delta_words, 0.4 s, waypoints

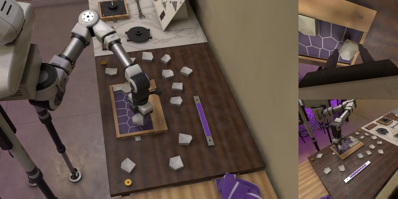R -35 1080 756, -1 100 -1, 62 0 -78, 59. Base. Camera 1154, 0 78 62, 100 0 0

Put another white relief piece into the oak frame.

R left 39 down 2 away 117 ccw 22 close 10 B500500500
